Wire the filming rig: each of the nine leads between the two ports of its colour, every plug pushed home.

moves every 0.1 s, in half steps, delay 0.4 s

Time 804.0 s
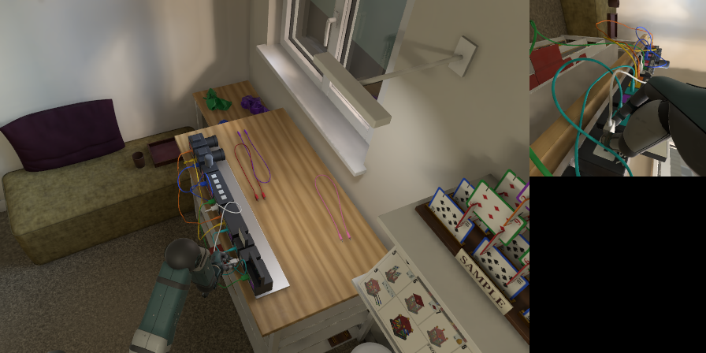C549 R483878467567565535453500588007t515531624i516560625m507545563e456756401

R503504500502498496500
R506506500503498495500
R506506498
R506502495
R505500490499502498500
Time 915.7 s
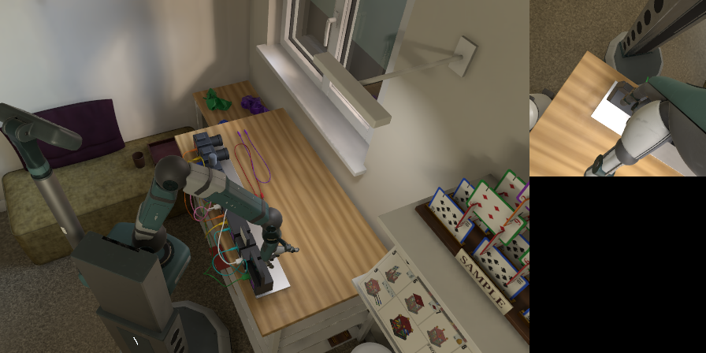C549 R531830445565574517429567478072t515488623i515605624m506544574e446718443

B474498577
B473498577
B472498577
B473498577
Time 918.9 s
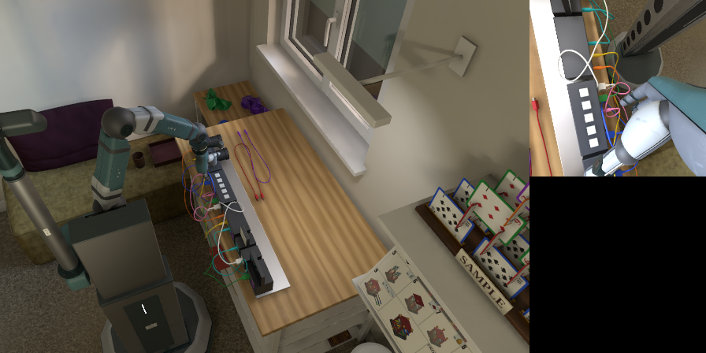C549 R458830553535574557464567435072t515488623i515605624m506544574e396718496

B529500500
B521500500
B512500500
B504500497
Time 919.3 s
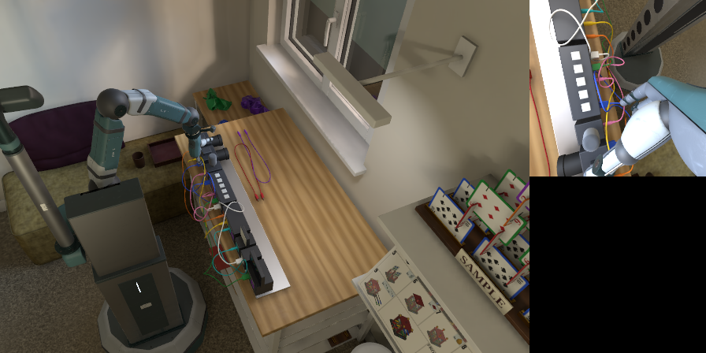C549 R448830575535574557464567435072t515488623i515605624m506544574e387718518

B503500488
B507500475
R500502503 B511500462
R500502503 B515500452
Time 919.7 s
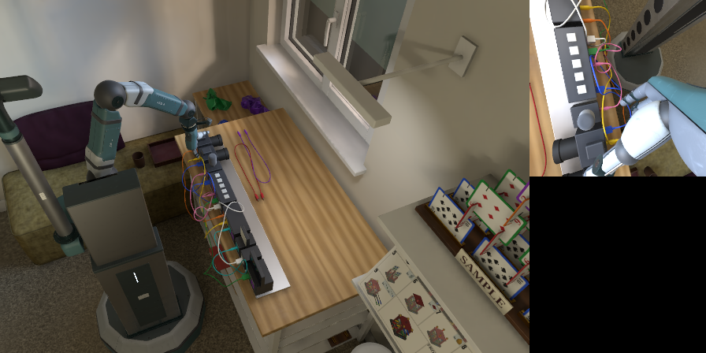C549 R443830587535574557464567435072t515488623i515605624m506544574e383718527

B518499442
R502500499 B521499434
B523499428
B524499425
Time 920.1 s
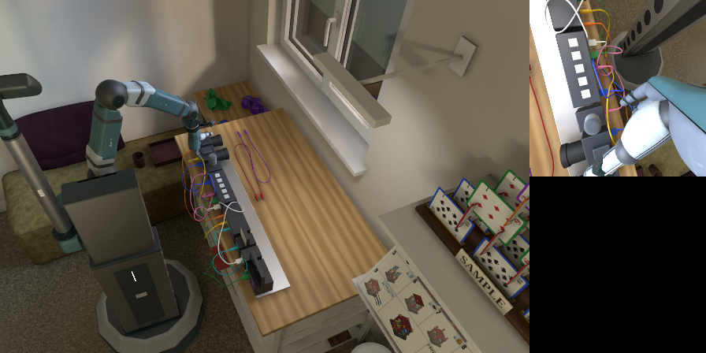C549 R448830584539574554460567438072t515488623i515605624m506544574e384718528

B524499423
B523499425
B523499427
B521499433
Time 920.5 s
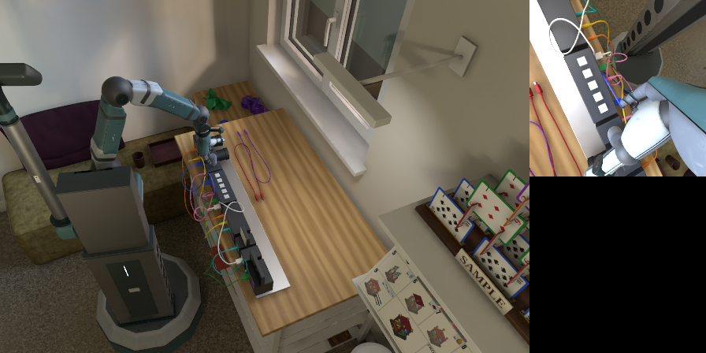C549 R461830575548574546448567446072t515488623i515605624m506544574e388718533

B519499440
B515499451
B512499462
B508500474
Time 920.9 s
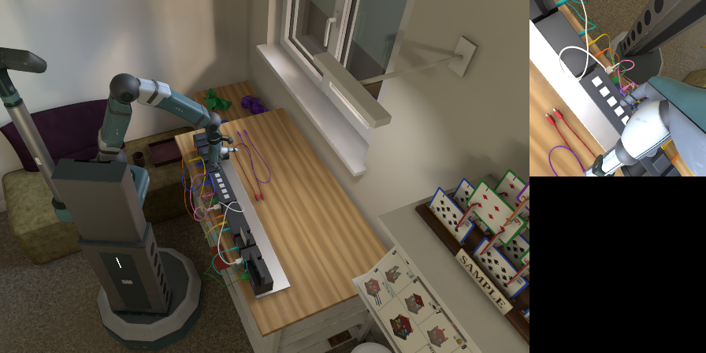C549 R473830564557574536439567458072t515488623i515605624m506544574e393718537

B505500487
R498498501
hold
hold
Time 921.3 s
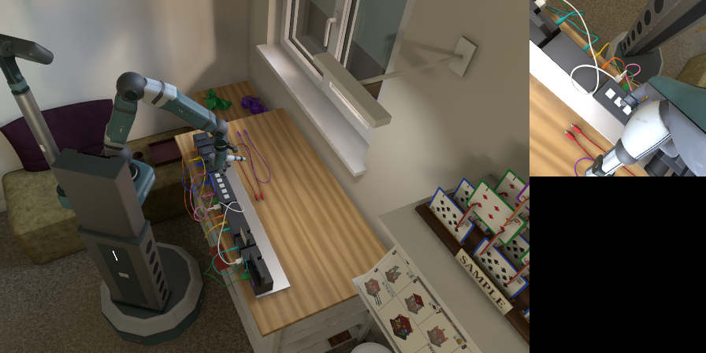C549 R482830551562574525432567469072t515488623i515605624m506544574e398718539

hold
hold
hold
hold
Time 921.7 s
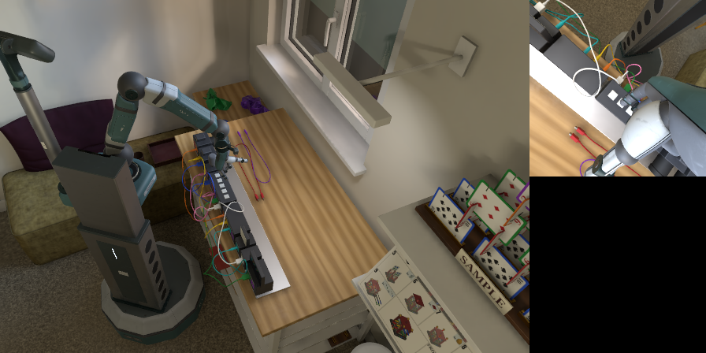C549 R483830550563574523431567471072t515488623i515605624m506544574e398718540

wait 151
R508516506500500503500t500512502i500488502
R519536513498498507500t500517502i500482502
R534558521498496515500t500515501i500484501
R547572526497496524500t500510500i500489500
R552570529494496535500t500510500i500489500
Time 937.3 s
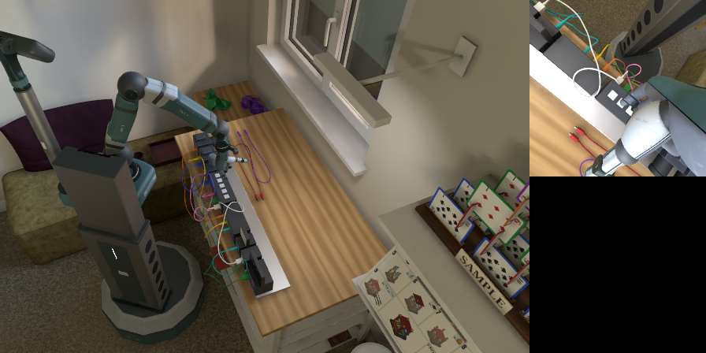C549 R483830550563574523431567471072t515488623i515605624m506544574e398718540

R552558529491496545500t500512500i500488500
R549554529491496548500t500511500i500488500
R547556526492498542500t500509500i500488500
R542568524492498531500t500508500i500488500
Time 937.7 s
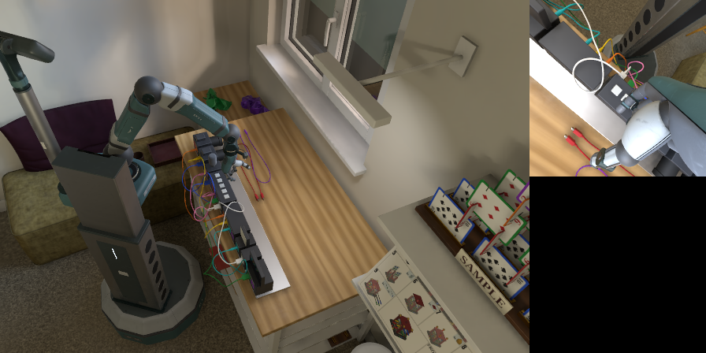C549 R487839553556580523427560469048t515504625i515588625m506544574e414726543

R535580522496498520500t500509500i500492500
R530588519498498510500t500511500i500494500
R526584514498498504500t500502499i500496499
R519566510t500505498i501491498m500500498
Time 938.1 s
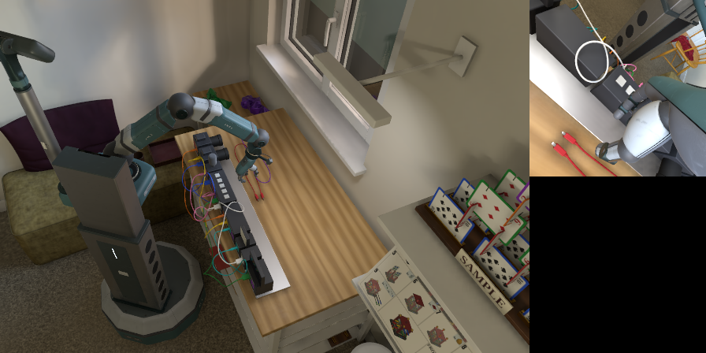C549 R498854560522596518411528464027t515517625i515573626m506544574e437748549

R512542508500498500500t500502499i500498499m500500501
R505520503t500506499i500496499m500500499
Rt500506499i500497499m500500497
hold
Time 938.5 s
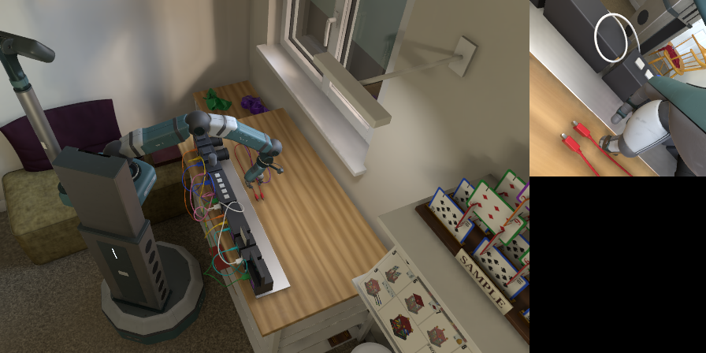C549 R505873564511598516409517462012t515527625i515564626m506544574e448771553

Rt500500501i500504501m500500502
R500500500i500502501m500500503
R500508497t500497501i500503501
R499518493500502500500t500503499i500497499m500500499
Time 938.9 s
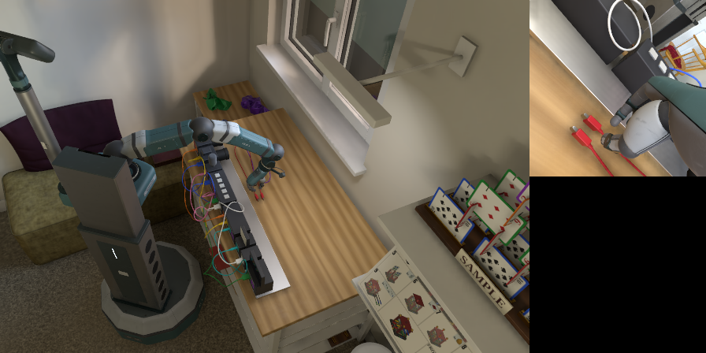C549 R506879565510598516409516461007t515530623i516559624m506544573e450778554

R499530487t500500501i499502501m500500501
R499536487500502500500t500500501i499503501
R498534491500502500500
R499528498
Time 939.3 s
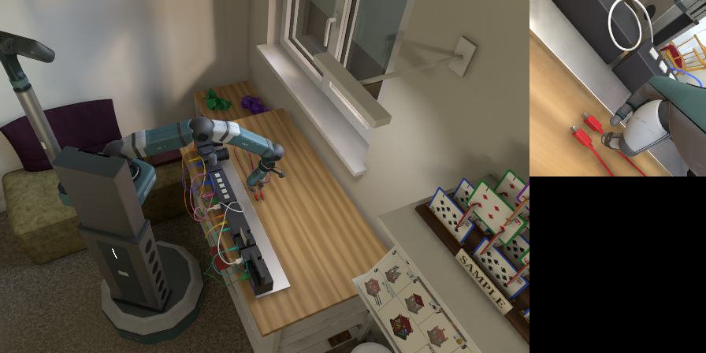C549 R506879565511598516409517461006t515531624i516560625m506544574e450778554

R500522500
R500514500
R500506500
hold
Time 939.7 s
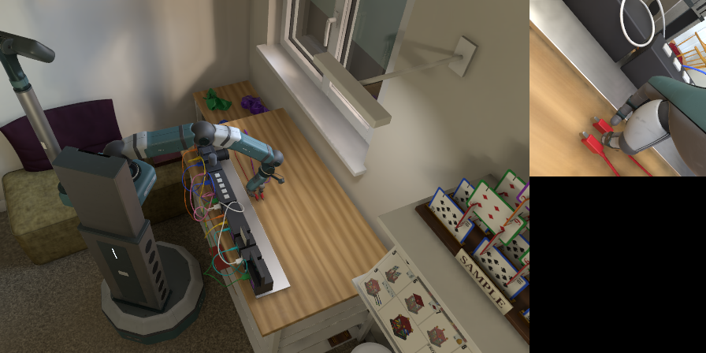C549 R506885563511598516409516462006t515531625i515562625m506544574e451782553

hold
hold
Rt500507500i501495500
hold
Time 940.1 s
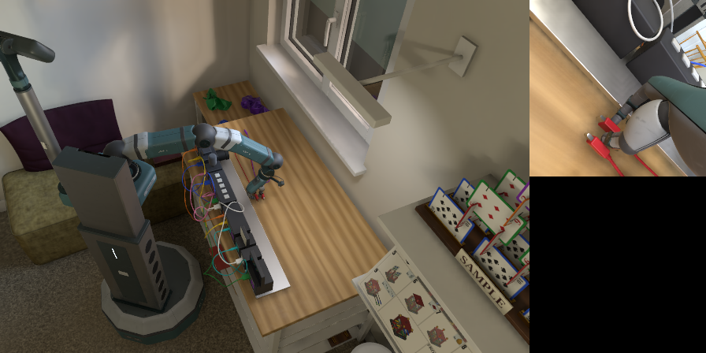C549 R506889562511598516409516463007t515531625i515562625m506544574e452785553

Rt500507500i501495500
Rt500502499i500498499
Rt500506498i500494498m500500498
Rt501508497i501493497m500500497
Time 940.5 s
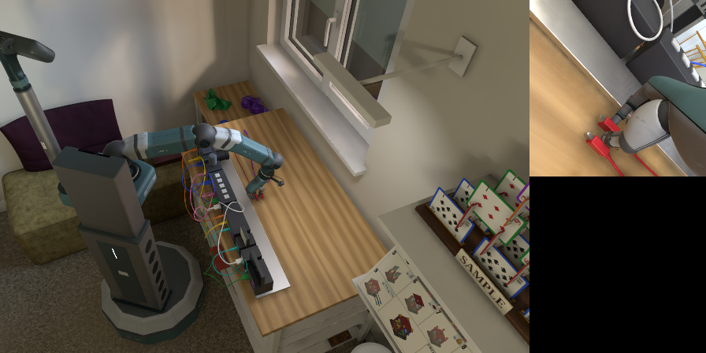C549 R506889563511598516409516463003t515534625i516560626m506544574e452785553

Ri501493498
Rm500500497
Rm500500497
Rm500500497
hold
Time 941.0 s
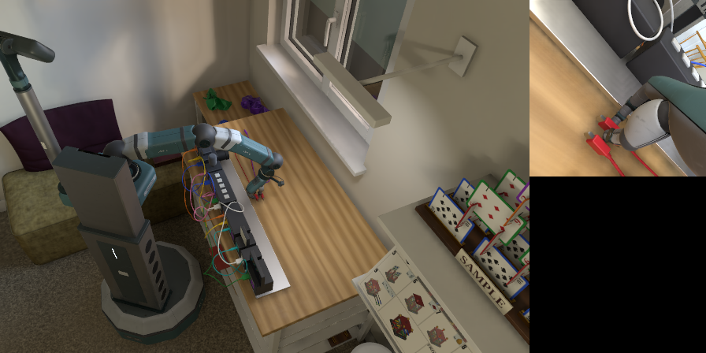C549 R506889563511598516409516463000t515536625i516559625m506544574e452785553

Rt501511496i502488496m500500497
Rt501518494i503482493m500500497
Rt502519493i504480492m500500497
Rm500500497
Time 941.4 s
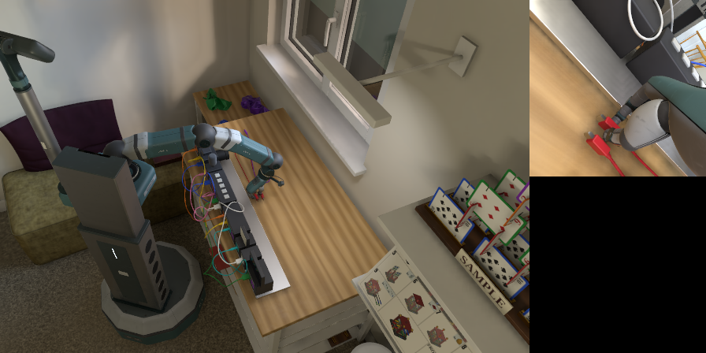C549 R506889563511598516409516463000t515537624i516559625m506544569e452785553

Rm500500497
hold
Rm500501498
hold
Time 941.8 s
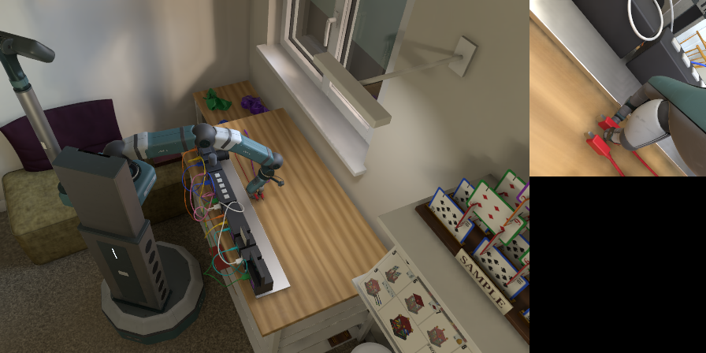C549 R506889563511598516409517463000t515538624i518558626m506544566e452785553

Rt505518493
R500498500
R500492500
R501480502502498499500
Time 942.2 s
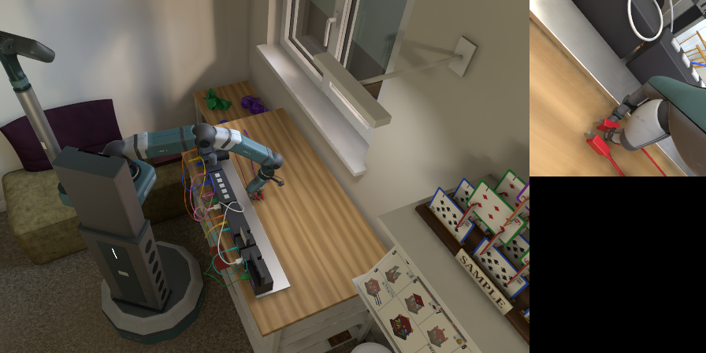C549 R506889562511598516409517463000t514538624i521557626m506545563e452785553

R504464505503496497500t506518493i499480491
R512450511508488493500
R523442520514476488500
R531438526518466484500
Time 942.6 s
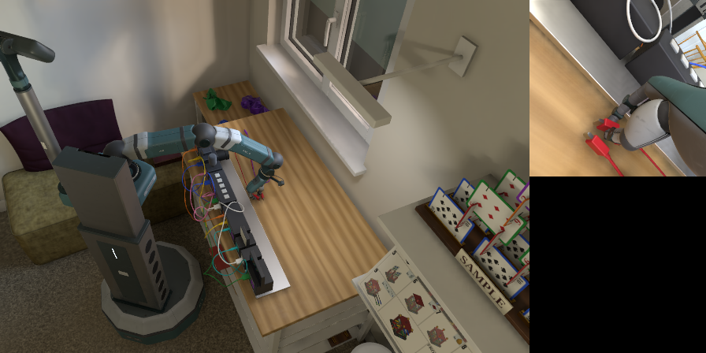C549 R506888562511598516409516462000t514538624i521558626m506545563e452784553

R534438529521458482500t507518493i494479490
R535450528520454480500
R532468525520452477500t509518493i495479490
R528486520517452477500i496480491
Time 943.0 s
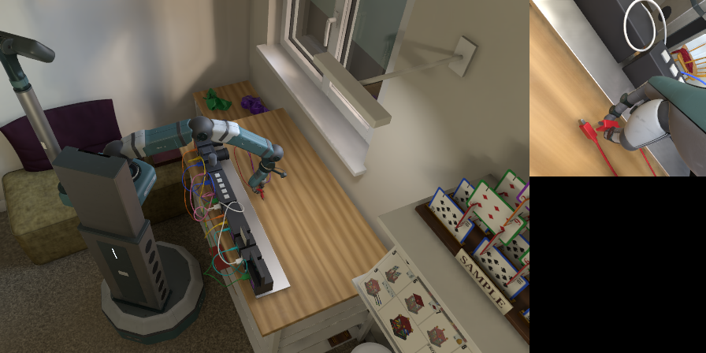C549 R510877566515596525416526453000t515539624i526556625m506545563e450776553

R523496517516452475500
R523500517513452475500i501481492
R523502517510450475500t502519492i498480491
R524502519509450474500
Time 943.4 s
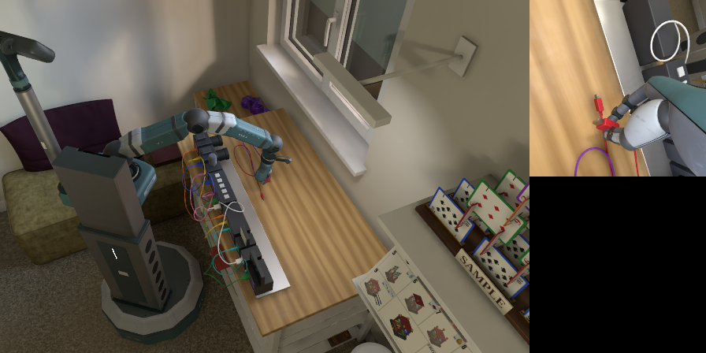C549 R517868572517588545442545433000t517538624i519557626m506545563e446766553

R524502519506452473500i501481492
R524500519503452473500t500518493i503483493
R524498519502452472500
R523500520499452472500
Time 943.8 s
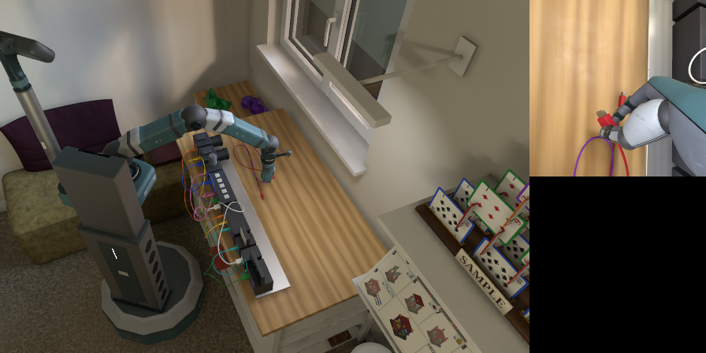C549 R522868577513581558479559422000t522538624i516557625m506545563e444762553

R523500520496452471500t498518493i503482492
R523500520493452471500
R524498521492454470500
R521498521491454471500
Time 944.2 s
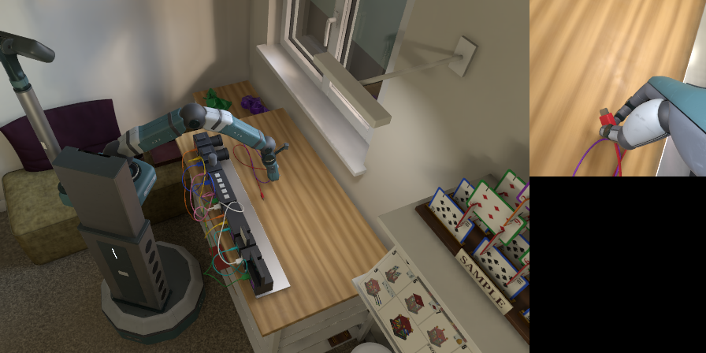C549 R527868581507577563520561423000t522538624i516558625m506545563e443760553

R521498521488454471500t497517493i503481492
R523498523486456469500
R523500523485456468500
R524506527484458469500
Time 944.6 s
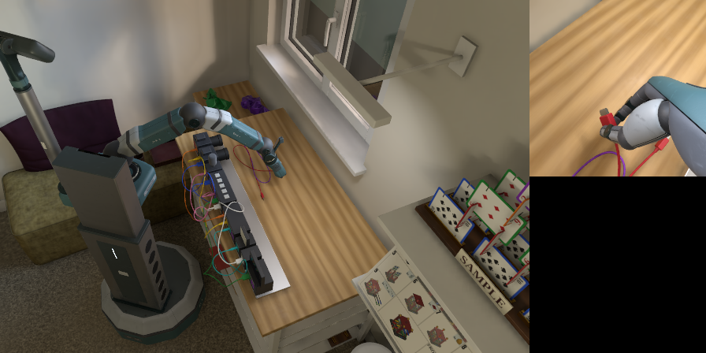C549 R532868586501580560558549435000t522538624i516558625m507545563e443760554

R528516532483462472500
R535530536485466474500
R540544539487470477500t498518493
R536546538490478482500
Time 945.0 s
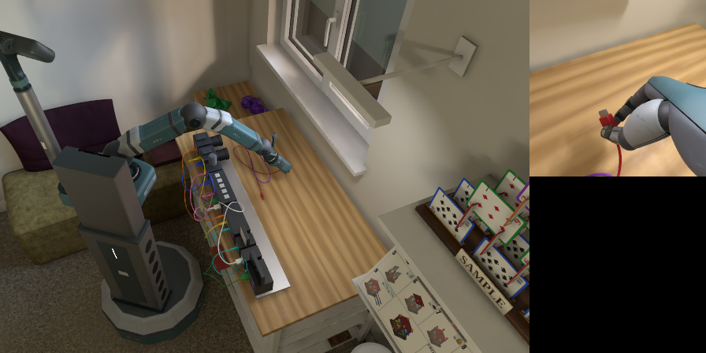C549 R537868590501586551585526455000t520538624i516558625m507545563e443761555

R525536529492484488500t497518493i504480492
R516518515496492493500
R507506505499498496500
R501502502
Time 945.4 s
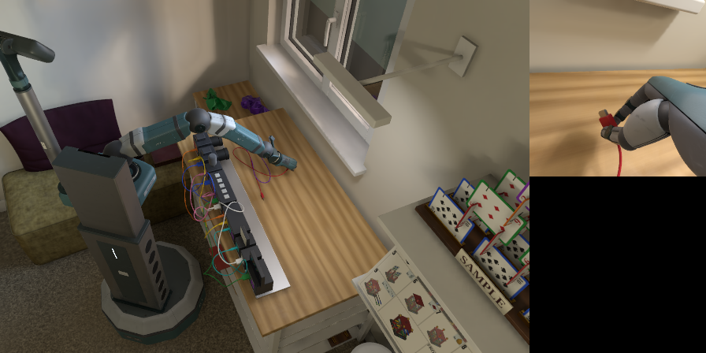C549 R545875597505591542597505476000t519538624i516558625m507545563e447771559

hold
Rt504517494
hold
hold
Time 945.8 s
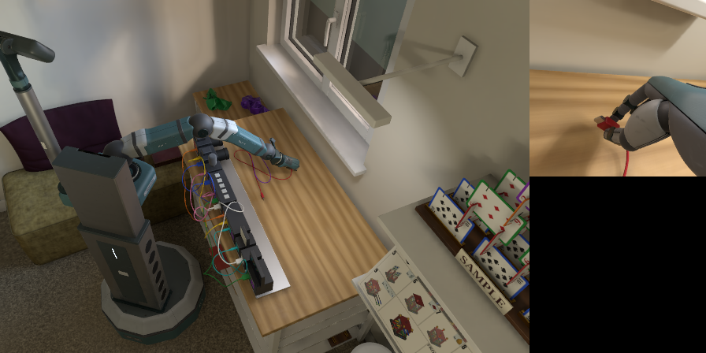C549 R548879600507592540598500481000t515539624i520558626m506545563e448779561

R500500500t506517493
R500508500t506514495i499484493
R500518500500500500500t506511497i498487495
R500530500t505509498i498489496
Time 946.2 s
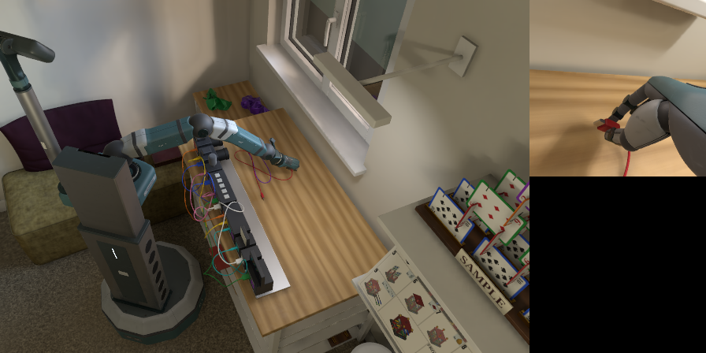C549 R548879600507591540598500481000t514538624i520557626m506545563e448779561

R500538500t504508498i499491497
R500538500t501508497i500492497
R499534498502502499500i501493498
R499522498510510496500t499507498m500500501
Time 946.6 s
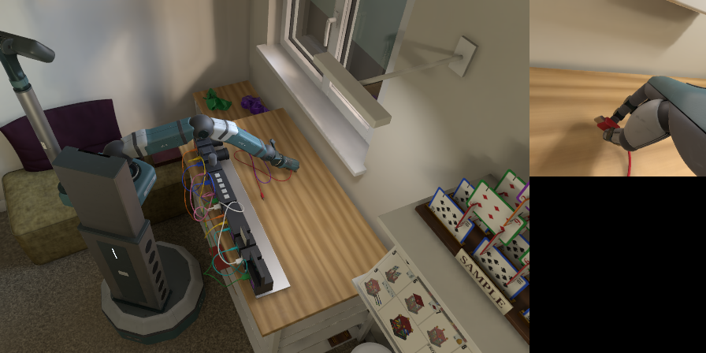C549 R548882600507591540598500481000t516537625i517557625m506545563e449780561

R499514496519518494500i501494498
R498514494525522492500t498506498m500499502
R498514494529524491500
R498512494533526489500t498506498
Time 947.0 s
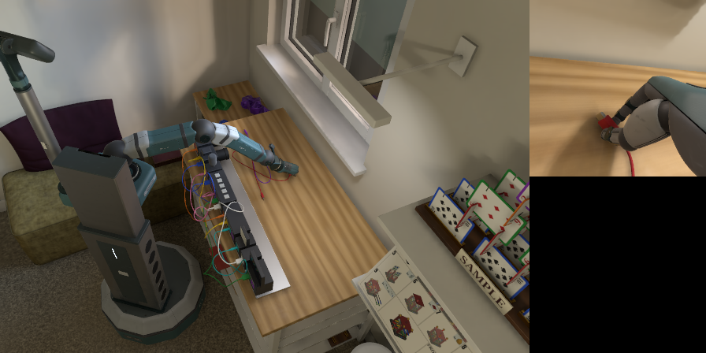C549 R548889600508591541598500480000t518537624i516558625m507545563e450786561

R496512495536524487500m500500501
R496512495536522484500i500495499
R496512495535518482500m500500501
R496512495534516481500
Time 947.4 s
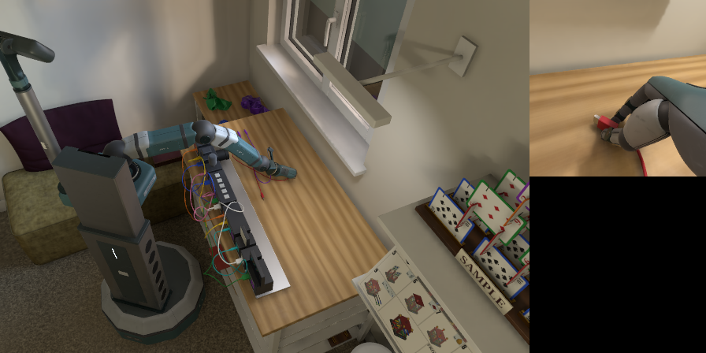C549 R548890600522580555593499464000t518536625i516557625m507544564e450787561

R496512495534514481500
R497512497529510485500
R499510498522506489500
hold
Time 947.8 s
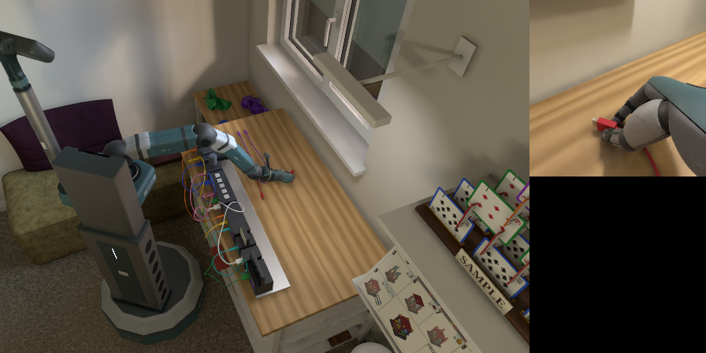C549 R548891600538563568588499452000t517535625i516557625m507544565e451791561

hold
R500504500500500500500
Rt498506498i501496498m500500501
hold
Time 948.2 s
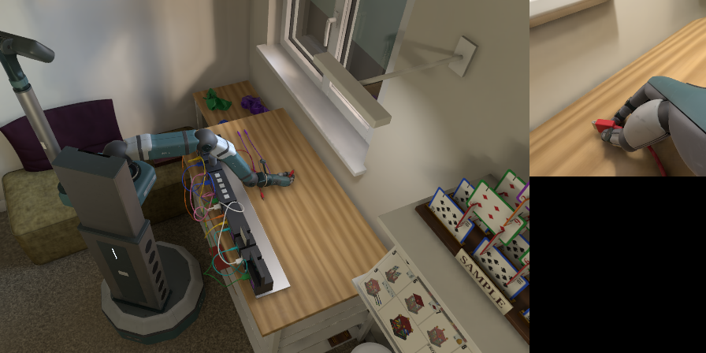C549 R548891600551541576583500445000t517535625i516557625m507544565e451799561

hold
R500506500
hold
R500508500
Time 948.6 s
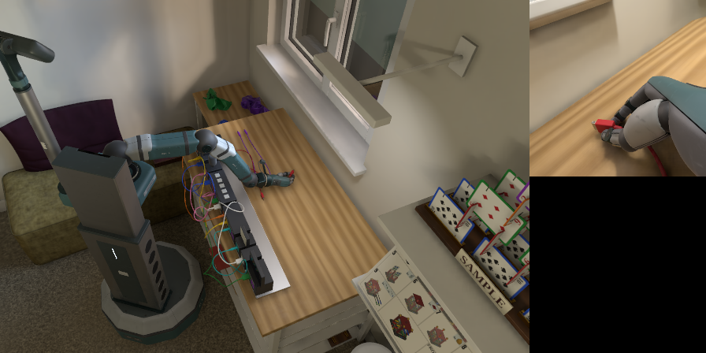C549 R548891599551541576583499445000t517535625i516557625m507544566e451800560

hold
hold
Rt496507498
hold
hold
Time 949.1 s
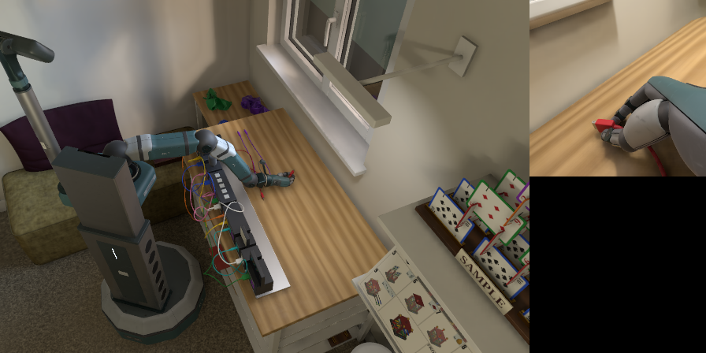C549 R548892600551540576583499445000t517535625i516557625m507544566e451800560

Rt497512496i501491497
Rt497518494i502485494
Rt498521493i503482493m500500498
hold
Rm500500497
R500506500t497519492i502481492m500501498
R500504500
R500498500
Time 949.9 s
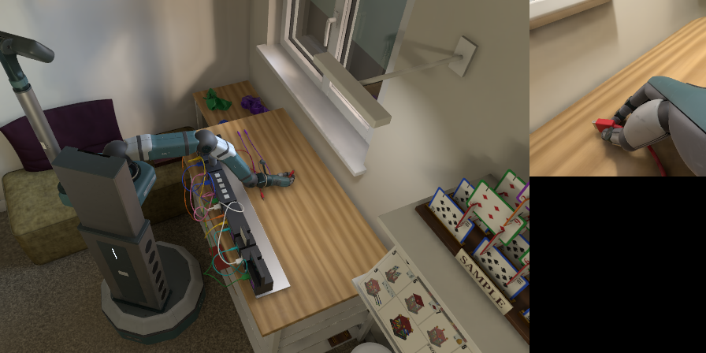C549 R548892600551540576583499445000t517537624i517557625m507544566e451800560

R500488500
R496472501503500503500
R487454506507502505500t503519492i498482492
R471434518518502511500
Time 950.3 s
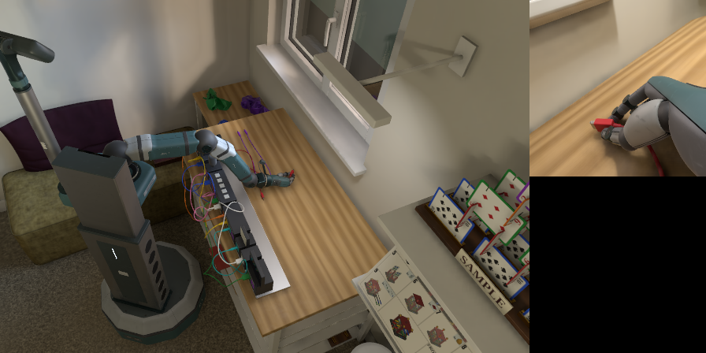C549 R548892599551541576583500445000t518537624i521557625m507545563e451800561

R453422528529506517500
R434412537537508524500
R421406543542508530500
R418404546542510532500
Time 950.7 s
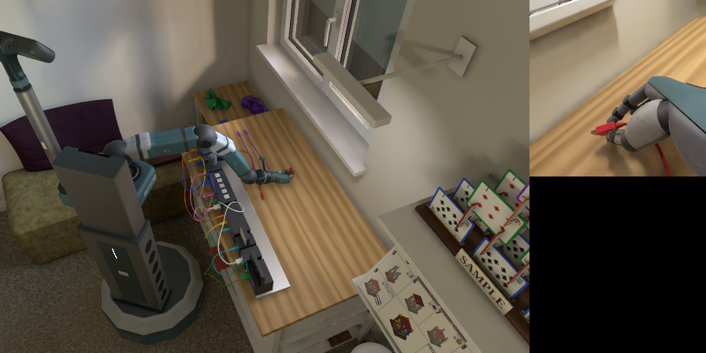C549 R546884600550539577583504444000t511538624i518557625m507545563e451793561

R418404549540510534500
R420408549538510534500
R425412545536510532500
R441432536527508524500
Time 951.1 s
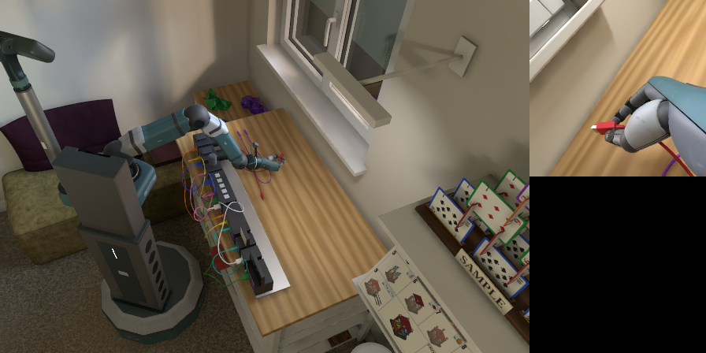C549 R534867607549527583577531444000t512537624i516557625m507545563e444770564

R460456527517506517500
R479480516508502509500
hold
hold
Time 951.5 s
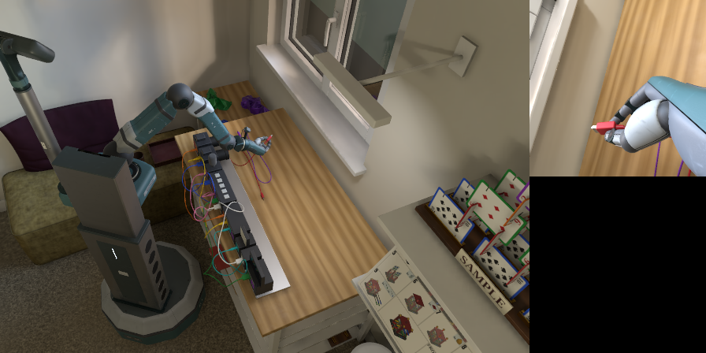C549 R516845616551514585560565453000t513537624i516557625m507545563e431748566

hold
hold
R500498500 B494500500
B482500500
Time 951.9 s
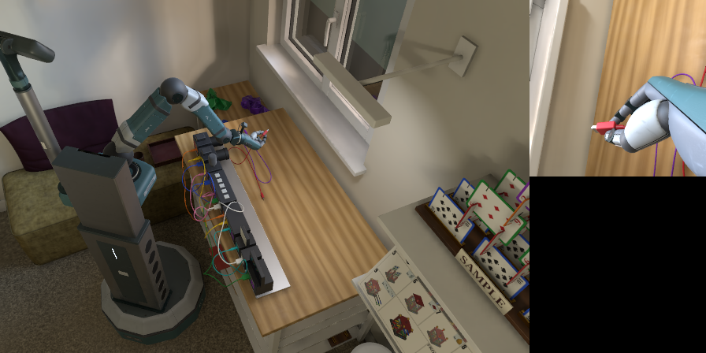C549 R512841619552513584555571455000t513537624i516557625m507545563e425742566

B469500500
B458500501
B449500501
B442500501
B438500501
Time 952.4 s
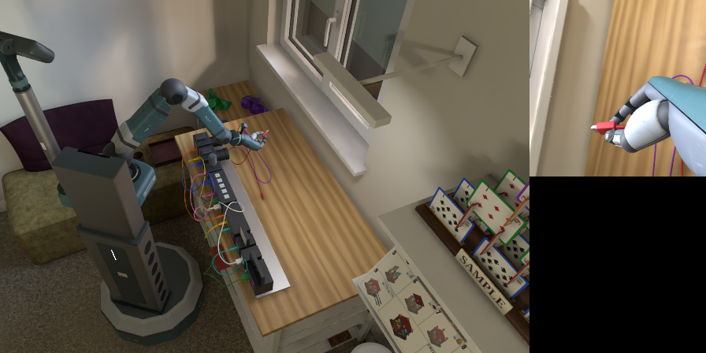C549 R512842616552513584555570455000t513537624i516557625m507545563e425742563

B436500501
B437500500
B441500500
B447500500
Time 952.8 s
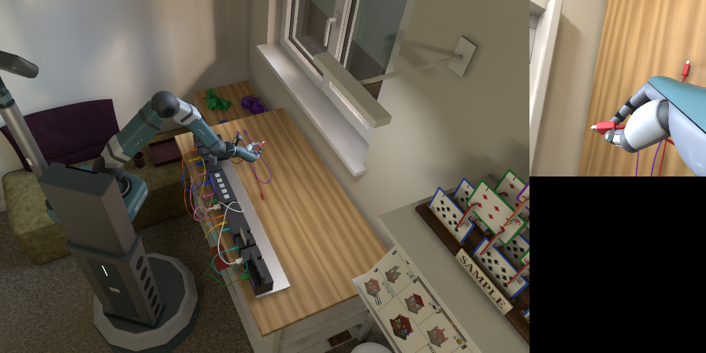C549 R507841598552513584555570455000t513537624i516557625m507545563e420742543

B455500500
B466500500
B477500500
hold
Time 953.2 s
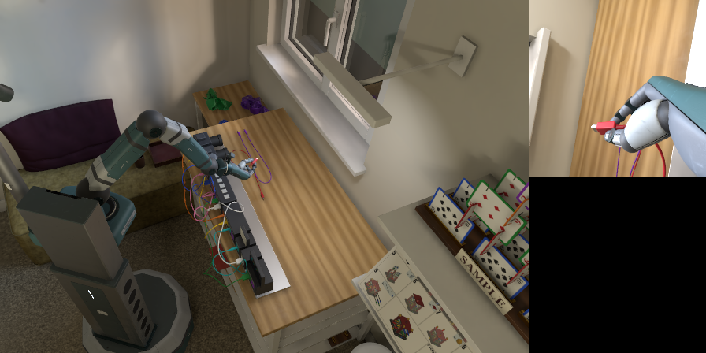C549 R500841569552513584555570455000t513537624i516557625m507545563e413742516

hold
R501502504
hold
hold
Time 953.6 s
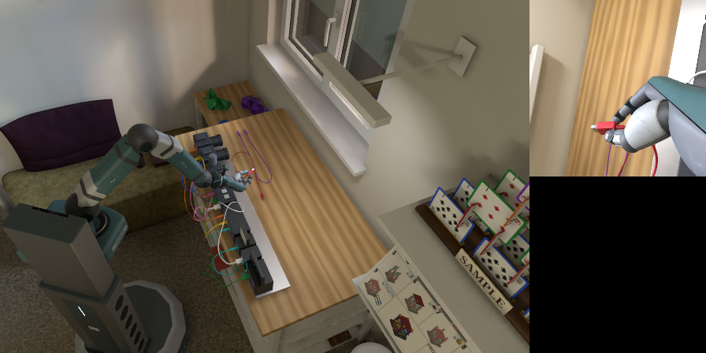C549 R496841553552513584555571455000t513537624i516557625m507545563e409742501

hold
hold
hold
hold
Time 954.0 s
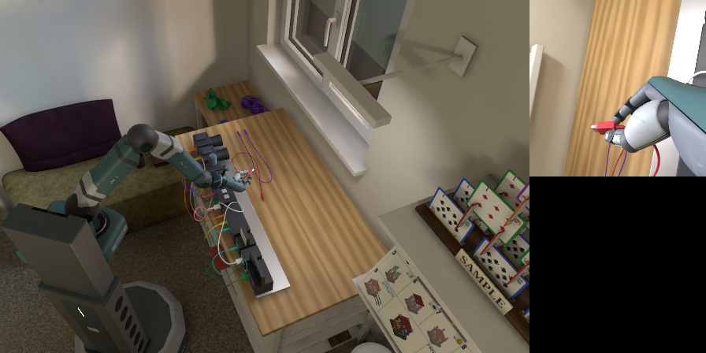C549 R496841554552513584555570455000t513537624i516557625m507545563e409742501

Rt508519494
Rt510519494
Rt509519493
Rt506519493
